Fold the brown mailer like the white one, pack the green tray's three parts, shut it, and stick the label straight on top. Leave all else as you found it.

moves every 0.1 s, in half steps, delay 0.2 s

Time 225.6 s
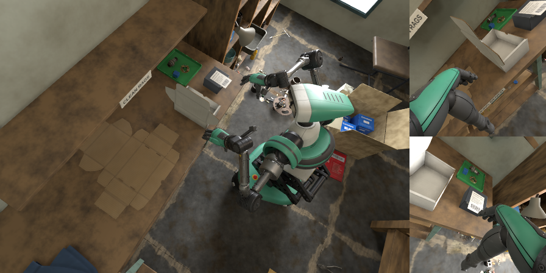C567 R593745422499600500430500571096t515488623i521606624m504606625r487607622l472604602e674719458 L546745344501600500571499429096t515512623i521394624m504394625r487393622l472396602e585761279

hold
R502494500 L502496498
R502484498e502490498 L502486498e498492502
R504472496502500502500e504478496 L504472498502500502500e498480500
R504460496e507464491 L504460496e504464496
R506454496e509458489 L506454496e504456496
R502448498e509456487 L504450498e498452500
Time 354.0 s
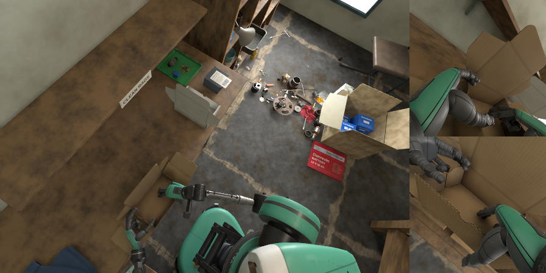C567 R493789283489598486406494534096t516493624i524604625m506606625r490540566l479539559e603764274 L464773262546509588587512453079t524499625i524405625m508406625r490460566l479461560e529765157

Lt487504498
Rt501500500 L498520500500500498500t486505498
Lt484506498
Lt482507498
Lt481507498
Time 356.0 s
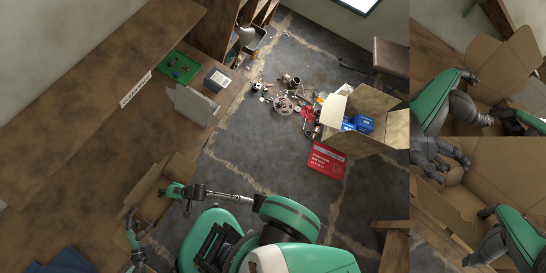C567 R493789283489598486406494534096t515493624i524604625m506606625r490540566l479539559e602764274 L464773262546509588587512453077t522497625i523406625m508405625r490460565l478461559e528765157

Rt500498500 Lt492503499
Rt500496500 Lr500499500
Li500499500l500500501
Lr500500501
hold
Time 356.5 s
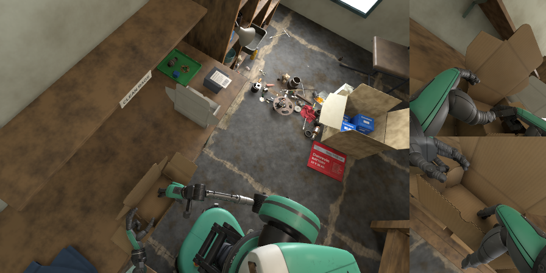C567 R493789283489598486406494534096t515489623i524604625m506606625r490540566l479539559e602764274 L464773262546509588587513453074t525495625i523407625m509404625r490460563l479461556e529765157

L496516504498500498500t491505499r500500501l500500501e494498498
R504520498m500488502 L492514507498500496500e486496495
R504500496 L489512507498500496500m497501500
R506476496 L491512507498500496500
R506448496m499489501 L494512504498500496500t492502500
R506424496m500504499
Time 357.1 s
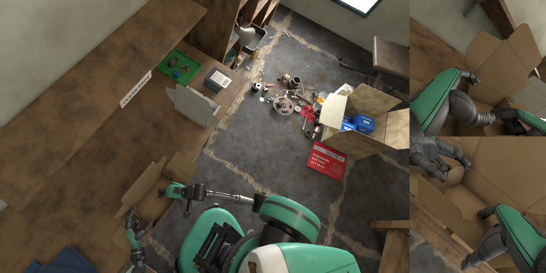C567 R494788283491599486406496534096t515489623i524604625m507604626r490540566l479539559e602764275 L463773262546509588587512453078t523498624i524406625m510405625r490459564l478461558e526764156

R508412493m500510499
R508416493m500510499
R504448498m500506499
hold
R498500500
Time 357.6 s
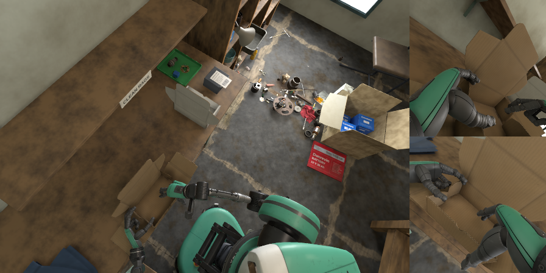C567 R496769281493599484406499534096t515489623i524604625m506603626r490540566l479539559e596764277 L463773263546510588587511453082t522502624i524406625m510404625r490459564l478461558e526764156

hold
hold
R504502504498500502500t500503501i500499500
R536502519489502511500t500509501i500494501m500495500
R573502534480506522500t500514501i500489500m500489500 L498514502
R591502541476506526500t500512500m500489500
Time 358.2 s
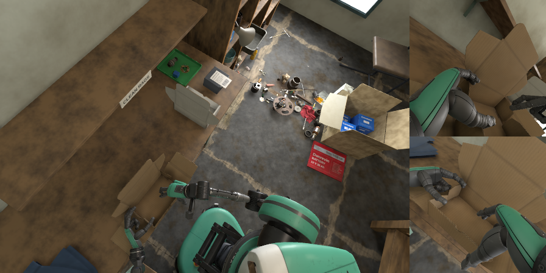C567 R497767281493598484406499534096t515489623i524604625m506606626r490540566l479539559e595764278 L463773263546510588587511453082t522502624i524406625m510404625r490459564l478461558e526764156

R593504541476506528500t500509500i500495499m500489500e628480450
R590506541474506526500t500504500i500499499m500495500e618470439
R587510539474506526500i500496500m500495500e601462436
R577522538474508524500m500497500e579462438
R565544537472512520500t500503500i499500500m500499500e553472440
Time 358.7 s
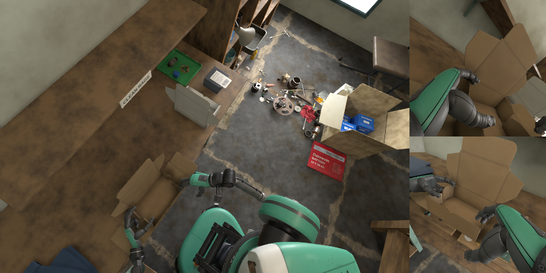C567 R518767289471589465409486540071t515506625i524591626m506591626r490540566l479539559e626760267 L463773263546510588587511453082t522502624i524406625m510404625r490459564l478461558e525764156

R545570531471514516500t500510499i500498500m500497499r500501498l500501499e535478463
R522588526473514512500t500501500i500499500m500499500r500501500l500501500e521486488
R494578529479510508500t500497500l500500501e493504509
R470554528486508505500r500500501e469520518
R452518522492504503500
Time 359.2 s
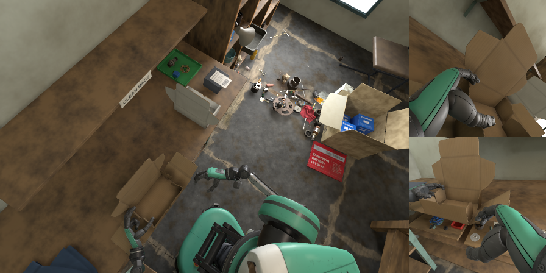C567 R533782298450569448418481554062t515510624i523588626m506587625r490541565l479540559e639753257 L463773263546510588587511453082t521501624i524406625m510404625r490459564l478461558e525764156

R447488510
R451466486
R459458467502500500500
R467462466506494504500
R474472478511486507500 L500514500
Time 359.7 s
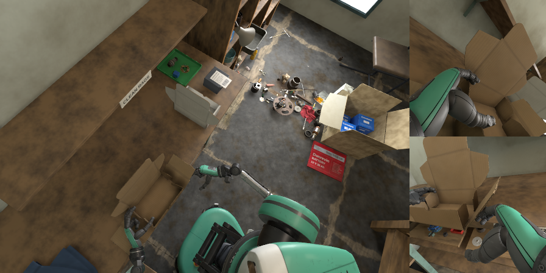C567 R521782299448566446420483557066t515507624i523587626m506588625r490541566l479539560e632758261 L462773263546510588587511453082t521502624i524406625m510404625r490459564l478461558e525764156

R484482497513478511500i501500500
R493488511517472513500
R498488520519470515500
R498486520519470515500
R496486520519472517500i501501500
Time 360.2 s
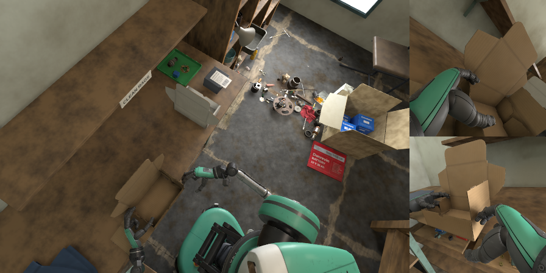C567 R517776296451568445414472542066t515507625i523587626m506588625r490541566l479539560e631758267 L462773263546510588587511453082t521501624i524406625m510404624r490459564l478461558e525764156

R494488521517472517500
R490490521518474519500
R487490519518474521500i501502499
R485490517518474521500
R485490517518474521500
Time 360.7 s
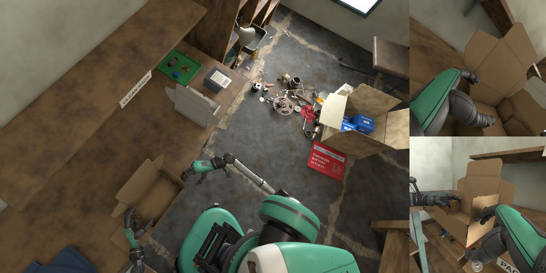C567 R516772302454570445413451510065t515507625i524586626m506588625r490541566l479539560e623759279 L463773263546510588587511453081t521501624i524406625m510404624r490459564l478461558e525764156

R485490517518474521500
R483490517518474521500i500502500
R483490517518474521500
R483492517516474521500i500502501
R479494516512474521500i500501501
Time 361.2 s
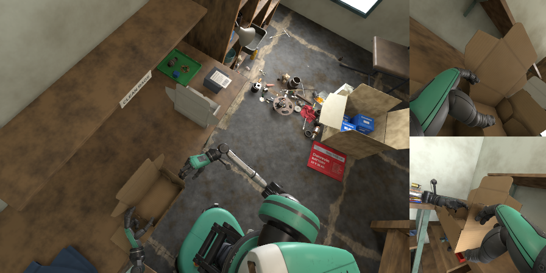C567 R513769306454570445424437483066t515507625i524587625m506588626r490541566l479539560e615759286 L463773263546510588587511453081t521501624i524406625m510404624r490459564l478461558e525764156

R477492516506474524500
R475492514504474526500
R475494514504474526500i499500500
R475494514504474526500
R475492514504476524500
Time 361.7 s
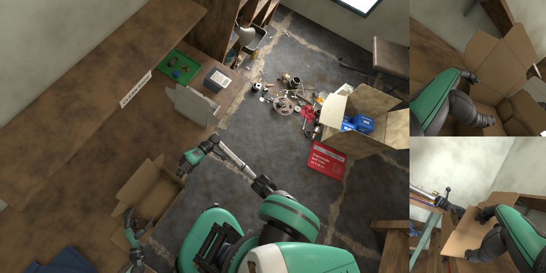C567 R508767311453564440449424460066t515507625i524588626m506588626r490541566l479539560e598756296 L463773263546510588587511453081t521501624i524406625m510404624r490459564l478461558e525764156

R483496507501484514500
R492500503500494504500
hold
hold
Ri501500499 L504514496498502494500
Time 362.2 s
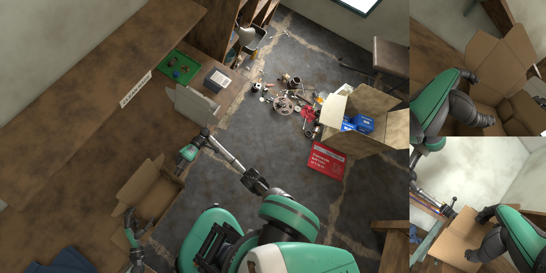C567 R504765313453558434467419452066t515507624i523588626m506588626r490541566l479539560e589753300 L463773263546510588587511453081t521501624i524406625m510404624r490459564l478461558e525764156

R496500498 L508514493495502492500
R489498485 L508514495
R479500468502500498500 L504514498498500494500
R473504462504500498500
R473508462506500498500
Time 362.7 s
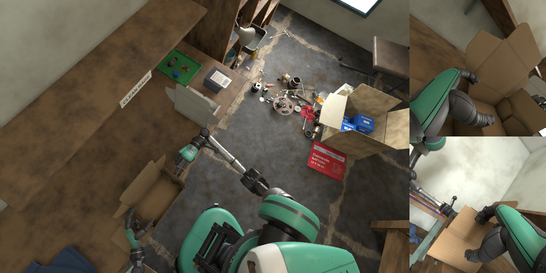C567 R503765311453559434466419452066t515507624i524587625m506587626r490541566l479539560e589754300 L463773262547510588587509452080t521499625i524406625m511404624r490459564l478461558e526764154

R475514466508500495500i500500501
R478520470509500491500
R480526477517500489500m501501500
R485526483521500486500m501501500
R491518493515500489500
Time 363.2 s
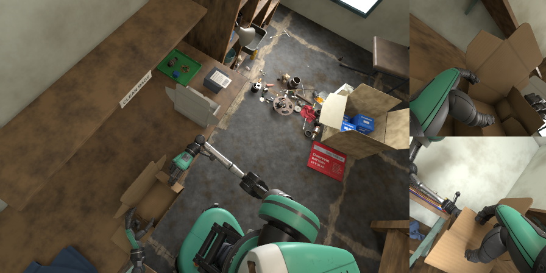C567 R497768302456564437463423448066t515507624i524588626m506587625r490541566l479539560e588756296 L464773262547510588588508452080t521499625i524406625m511404624r490459564l478461558e526764154

R498508498
hold
hold
R498504496512502497500t500502500i500499500m500497500
R496508494521504492500t500508500i500493500m500491500
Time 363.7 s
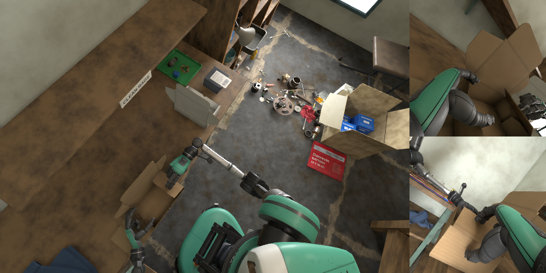C567 R496772300461573444458432440067t515507625i524587626m507589625r490541566l479539560e589755297 L464773262547510588588508452080t521499625i524406625m511404624r490459564l478461558e526764154

R498508494527506490500t500512500i500489500m500488500
R498508496527506492500t500511500i500489500m500488500
R498508496529504492500t500510500i500488500m500488500
R498508496527504492500t500504499i499497499m500498499l500500499
R498510496527506490500t500503499r500500498l500500498
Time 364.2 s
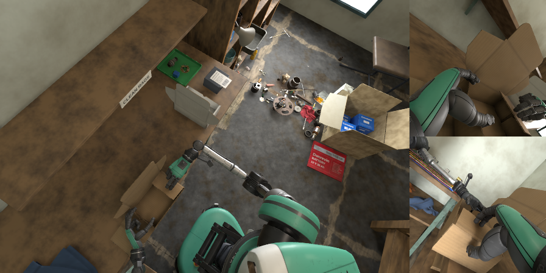C567 R496773300463584460452446431048t515516625i524579626m507579625r490541566l479539560e593755297 L464773262547510588588508452080t521499625i524406625m511404624r490459564l478461558e526764154

R498510496527506490500t500508499i499495499m500497499
R498510498527504492500r500500498
R498512498528504496500t500505500l501501499
R500516498528504500500i500494499m500497500r500500499
R502520500530504502500t500504499
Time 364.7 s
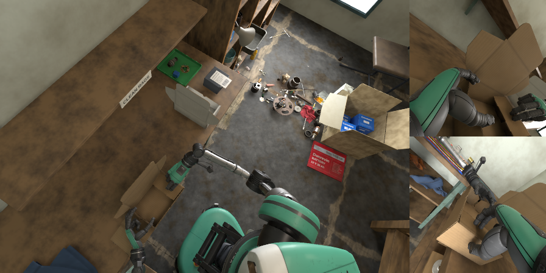C567 R496776300470594487445471421036t515523624i524575625m507573624r490541564l478539558e597754300 L464773262547510588588508452079t521499625i524406625m511404624r490459564l478461558e526764154

R502522500530502502500
R500524500528502504500
R500524498528502504500t501501500
R500522498528502504500t501502500i500497500m500498500r500500499l500500499
R498514500518502503500
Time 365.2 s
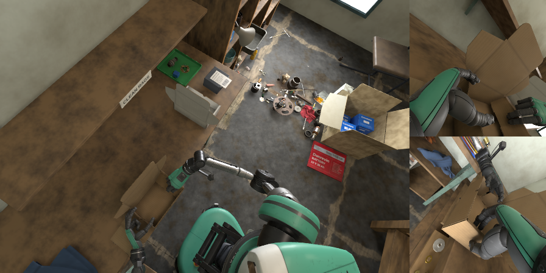C567 R496779300468594511444490418029t515527623i524571624m507571624r490541563l479540557e601754300 L464773262547510588587508452079t520498625i524406625m511404625r490459564l478461558e526764154

Rt500503500i500496500m500498500
R498504502t500505499i500496500m500497499r500500499
Rt500506499i499495500r500501498l500500499
Rt501508498i499495499m499496499l500500498
Rt501509498i499494499r500500497l500500498
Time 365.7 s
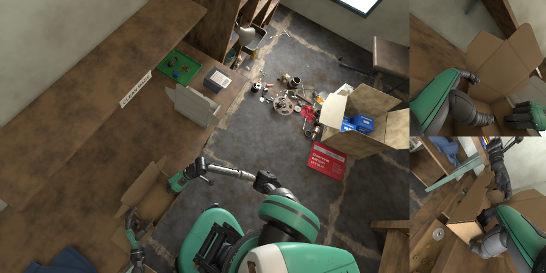C567 R496782300466591523443500418025t515528623i524569625m507568624r490540562l479540556e604754299 L464773262547510588588508452079t520498625i524406625m511404625r490459564l478461558e526764154

Rt501506499i500496499m500498500r500500497l500501498
R498502500t500503500i500498500m500500501l500501498
Rm500501501r499501499
R498502502t502513497i499493499m500496499
R500504506t502515496i499492498m500495498
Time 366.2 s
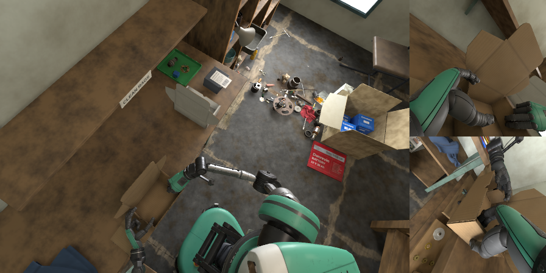C567 R497782300466591523443500418021t515529623i523566625m506565624r490541559l478541553e604754299 L464773262547510588588508452079t520498625i524406625m511404625r490459564l478461558e526764154

R503504508t502517495i499490498m500493498r500500501l500500501
R503504508t502517495i499489497m500493498
R503504508i499488497m500492498
Rt502517494i499487497m499491497l501500500
Rt502518493i498487496m499490496r500500499
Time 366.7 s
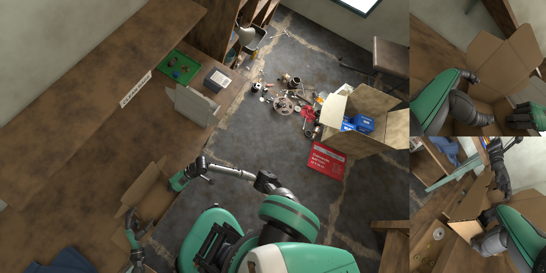C567 R497782301466591523443499418017t515533623i523566625m506564624r490542559l478541554e605754299 L464773262547510588588508452079t520498625i524406625m511404625r490459564l478461558e526764154

hold
Rt502519493i498485496m500489496l500500499
Rt503520492i499485495m500489495r500501499
R500502506496500502500t503521492m500488495
R503500508490500505500t503522491i498484495
R505496510487500507500t503523491m499487495r500500499l500500499
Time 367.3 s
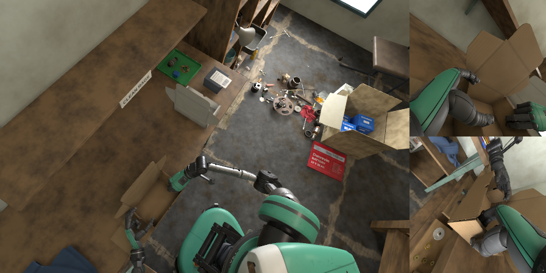C567 R497782301465591522443497418016t515533623i524565625m506564624r490542558l478541553e605754299 L463773262547510588588508452079t520498625i524406625m511404625r490459564l478461558e526764154

R503494510485502509500t503524490i497483494m499487494
R503494510485500509500
R503494510485500509500t504524490i497481494m499485493r500501499
R503494508485500509500t505524489i497481493m499484492
R501494508485500509500t505525489i497481493m499482492l500501499
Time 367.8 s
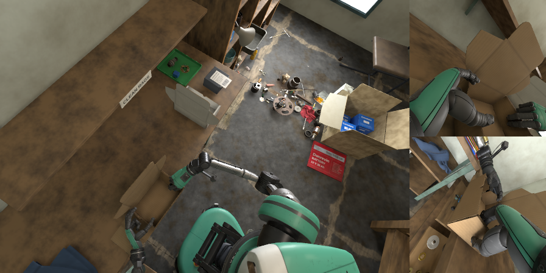C567 R498781302458590509444482419013t514537622i524564625m506564625r490542557l478541552e608755298 L463773262547510588588508452079t520499625i524406625m511404625r490459564l478461558e526764154

R500496506483500509500
R500496506483500509500
R500496506483500509500
R500496506483500507500i499487495m501484492
R500496504488500505500
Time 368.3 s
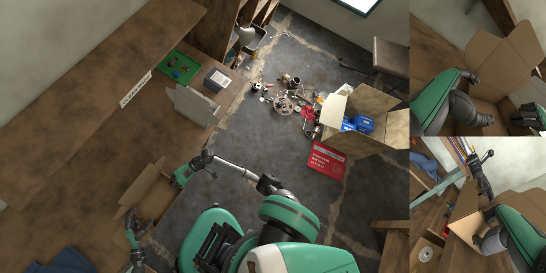C567 R498780302451587498446468422004t514540621i522558624m505560624r490543556l478542551e608756296 L463773262547510588588508452079t520499625i524406625m511404625r490459564l478461558e526764154

hold
R500498502
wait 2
R498500500501496486500t505518493i498488495m497486493r500500499
R494502500502494472500t504513495i499491496m497489494
R492504501503494464500t504510497i499493497m498490495
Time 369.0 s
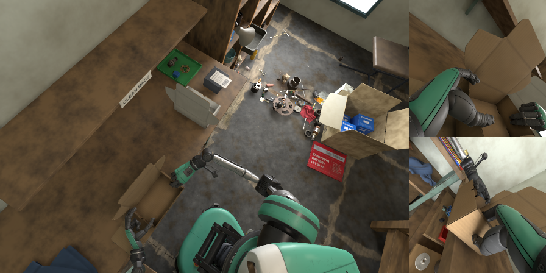C567 R498780303450586493447462424004t514540621i523558624m508560624r490543556l478542551e607756296 L463773262547510588588508452079t520499625i524406625m511404625r490459564l478461558e526764154

R492506501505494463500t504508498i499494498m499491496
R492506499505494463500t504507498i499495498m500492496
R492508499505494461500t503507498i499496499m500493497
R492508499505494463500t503509497i499495499
R492512499506496469500t502510497i499496499m500495498
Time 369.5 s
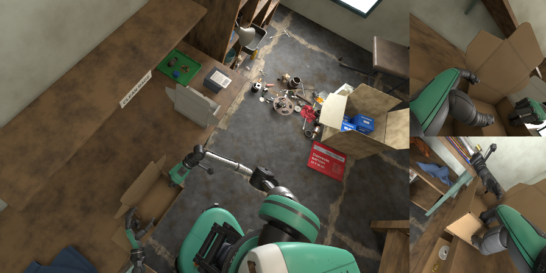C567 R498781303480598495442484420006t515537623i523557624m506558623r490543555l478542551e595751305 L464773262547510588588508452079t520499625i524406625m511404625r490459564l478461558e526764154

R494518500502498480500m500496499
R498524500i500497499
R498530502498500496500i500498500
R500536502t501511496i500497499m500499500
hold
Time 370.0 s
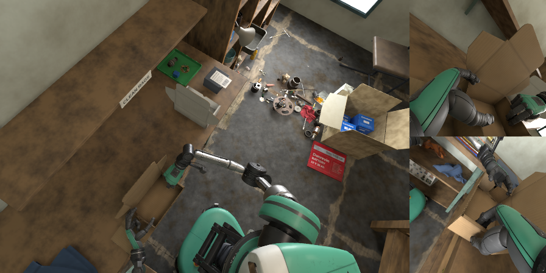C567 R497782303496600498442496418006t516536624i523556624m506556623r490543554l478542551e589748307 L464773262547510588587508452078t520498625i524406625m510404625r490459564l478461558e526764154

R500534502t500511497
hold
hold
R500524502t501516495i499495499m499496499 L498492500495506490500
R500516502t501517493i499495498m499496498 L498468496491512485500
R500506502t501517494 L495450492491516483500r500500501
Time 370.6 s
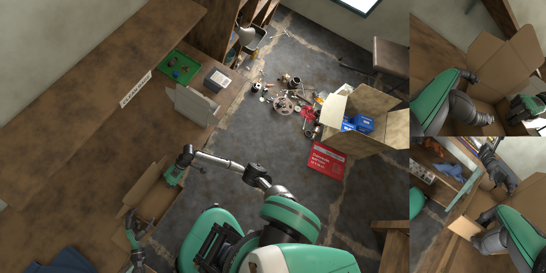C567 R497782303495600499443496418006t516535624i523556624m506556623r490543554l478542551e589748307 L464773262547510588587508452078t520498625i524406625m510404625r490459564l478461558e526764154

R500498502 L493446489489514485500t499502500i500499500m499500501r500500502l500500502
Ri499494498m500495498 L490452473488510495500
R500500500t502517494i498492498m500493498 L487462459486506505500t500501500
R500500500498496500500i498492497 L492478469491502507500
R498500502498492500500
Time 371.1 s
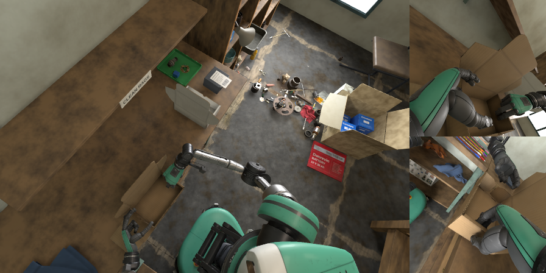C567 R497781303497600498443497418005t516537623i524557624m506557624r490543555l478542551e589748307 L463762258557513581582494443081t515501625i524405625m506405626r490459566l478461560e515759145

R498502502498492500500
hold
R500500500
hold
hold
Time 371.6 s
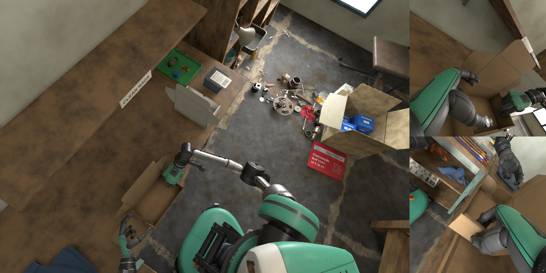C567 R497781303497600497446496416005t516537624i523557625m506556624r490543555l478542551e587748307 L462760254557518580582494443082t515501624i524405625m506405626r490459566l478461560e513756141

hold
R502500498 L502500498
hold
hold
hold
B500496500
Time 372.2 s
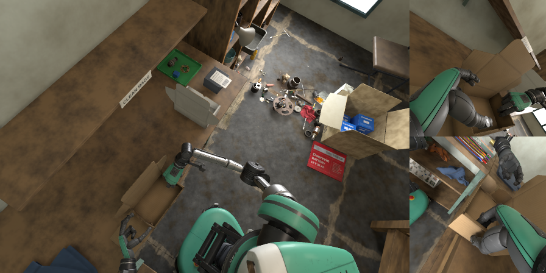C567 R497781303497600497446496416005t516537624i523557625m506556624r490543555l478542551e587748307 L462760254557518580582494443082t515501624i524405625m506405626r490459566l478461560e513756140

B500486502
R502500502 B499472504
B499461506
Rt500516494m500493496 B499454506
B499454506
B499461506
